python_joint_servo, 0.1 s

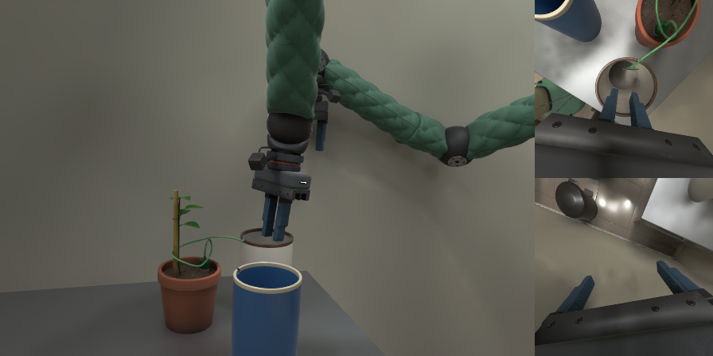R joints 59 9 -52 88 54 -116 60, 813 85 1135, 0 0 -100, 0 100 0, 110. L joints -57 138 20 115 89 -45 -39, 674 385 1005, 3 13 -99, 99 -17 1, 22. Torso joints 857. Camera 197 992 1248, 62 -76 -18, -77 -64 5
right.servo_j([1.032, 0.159, -0.912, 1.536, 0.941, -2.026, 1.040])
right.gripper.move(0.110)
left.servo_j([-0.997, 2.417, 0.354, 2.002, 1.554, -0.780, -0.675])
left.gripper.move(0.022)
torso.move(0.857)

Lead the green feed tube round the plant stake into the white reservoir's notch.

left.servo_j([-0.929, 2.369, 0.366, 2.019, 1.638, -0.817, -0.827])
